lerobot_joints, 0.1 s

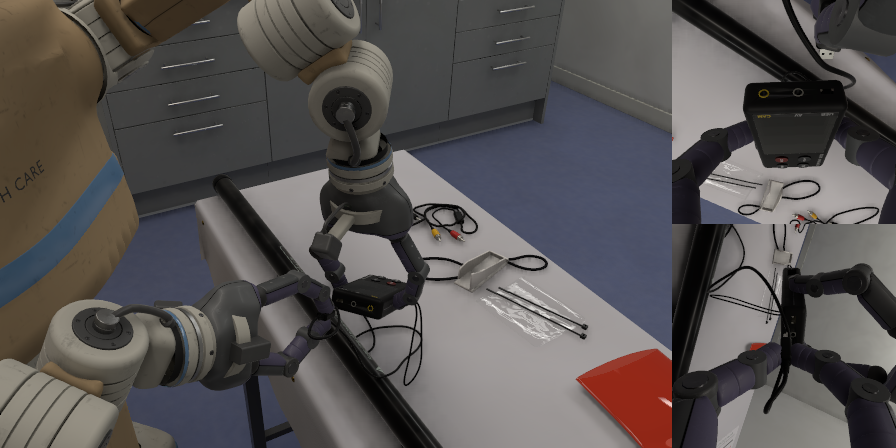R joints 40 9 -32 121 -72 -40 66, 395 56 190, 41 82 -40, 3 43 90, 0, tips 0 -8 145, 0 9 146. L joints 125 1 -118 85 -72 30 162, 430 129 172, 7 11 -99, -99 13 -6, 50, tips 0 41 145, 0 -26 145. Torso joints 469. Camera 564 -370 598, -28 79 -55, 95 32 -2
{"right_j1.pos": 39.8, "right_j2.pos": 9.5, "right_j3.pos": -31.8, "right_j4.pos": 121.0, "right_j5.pos": -71.7, "right_j6.pos": -40.0, "right_j7.pos": 66.3, "right_grip.pos": 0, "right_thumb_x.pos": 0.0, "right_thumb_y.pos": -7.7, "right_thumb_z.pos": 144.9, "right_index_x.pos": 0.0, "right_index_y.pos": 9.4, "right_index_z.pos": 145.6, "left_j1.pos": 124.9, "left_j2.pos": 1.2, "left_j3.pos": -118.2, "left_j4.pos": 85.1, "left_j5.pos": -72.1, "left_j6.pos": 30.0, "left_j7.pos": 162.2, "left_grip.pos": 40, "left_thumb_x.pos": 0.0, "left_thumb_y.pos": 40.8, "left_thumb_z.pos": 145.2, "left_index_x.pos": 0.0, "left_index_y.pos": -26.3, "left_index_z.pos": 145.2, "t1.pos": 468.6}

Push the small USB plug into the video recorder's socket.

{"right_j1.pos": 38.3, "right_j2.pos": 11.2, "right_j3.pos": -33.2, "right_j4.pos": 119.0, "right_j5.pos": -66.7, "right_j6.pos": -38.7, "right_j7.pos": 61.2, "right_grip.pos": 0, "right_thumb_x.pos": 0.0, "right_thumb_y.pos": 25.4, "right_thumb_z.pos": 121.8, "right_index_x.pos": 0.0, "right_index_y.pos": -39.6, "right_index_z.pos": 100.6, "left_j1.pos": 124.8, "left_j2.pos": 1.2, "left_j3.pos": -118.3, "left_j4.pos": 85.1, "left_j5.pos": -72.0, "left_j6.pos": 30.0, "left_j7.pos": 162.3, "left_grip.pos": 29, "left_thumb_x.pos": 0.0, "left_thumb_y.pos": -2.6, "left_thumb_z.pos": 130.3, "left_index_x.pos": 0.0, "left_index_y.pos": 26.7, "left_index_z.pos": 111.8, "t1.pos": 469.5}
